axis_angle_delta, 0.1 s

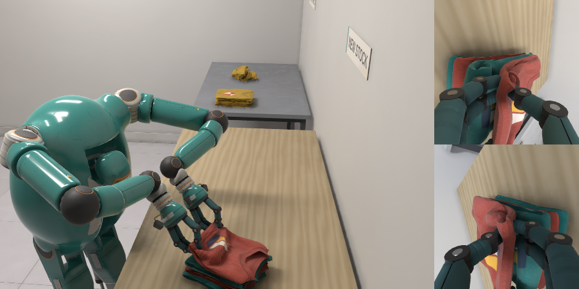R 485 -48 117, 71 -2 -70, -70 -6 -71, 4, tips 0 -8 145, 12 12 146, -12 13 146. L 487 75 120, 72 -1 -70, 70 5 72, 4, tips 0 7 144, 12 -14 146, -12 -14 146. Base. Camera 1112 -1060 945, -45 81 -39, 87 49 1

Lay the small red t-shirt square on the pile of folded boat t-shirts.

right position: 0.0 -0.1 0.1; rotation: -0.17 -0.90 0.41 0.1; gripper: 0.1; thumb: 0.0 0.9 -0.6; index: 0.0 -0.7 -0.3; middle: 0.0 -0.8 -0.3
left position: 0.0 0.1 0.1; rotation: -0.26 -0.89 0.38 0.1; gripper: 0.0; thumb: 0.0 -0.8 -0.5; index: 0.0 0.8 -0.3; middle: 0.0 0.9 -0.4
base: 0.0 0.0 0.0
